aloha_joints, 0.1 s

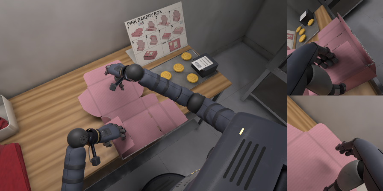R joints 54 9 -42 84 18 -76 29, 682 -21 994, 20 4 -98, 95 23 21, 96, tips 15 -12 123, 21 106 124, 4 106 126, -13 107 121, -28 104 102. L joints 27 34 -27 112 78 -89 -46, 428 117 910, 0 -8 -100, 3 100 -8, 49, tips 15 -15 124, 21 -79 126, 4 -79 125, -13 -80 122, -27 -82 109. Torso joints 712. Base. Camera 132 154 1728, 45 -29 -84, -54 -84 0
[0.473, 0.587, -0.467, 1.949, 1.363, -1.548, -0.803, 0.51, 0.015, -0.015, 0.124, 0.021, -0.079, 0.126, 0.004, -0.079, 0.125, -0.013, -0.080, 0.122, -0.027, -0.082, 0.109, 0.937, 0.152, -0.730, 1.459, 0.314, -1.319, 0.515, 1.00, 0.015, -0.012, 0.123, 0.021, 0.106, 0.124, 0.004, 0.106, 0.126, -0.013, 0.107, 0.121, -0.028, 0.104, 0.102, 0.712, 0.000, 0.000, 0.000]

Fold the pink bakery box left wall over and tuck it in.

[0.473, 0.588, -0.469, 1.947, 1.360, -1.548, -0.806, 0.52, 0.015, -0.015, 0.125, 0.021, -0.079, 0.126, 0.004, -0.080, 0.125, -0.013, -0.080, 0.122, -0.027, -0.081, 0.109, 1.068, 0.085, -0.701, 1.150, 0.419, -1.208, 0.367, 1.00, 0.016, -0.011, 0.123, 0.021, 0.106, 0.124, 0.004, 0.105, 0.126, -0.013, 0.107, 0.121, -0.028, 0.104, 0.102, 0.711, 0.000, 0.000, 0.000]
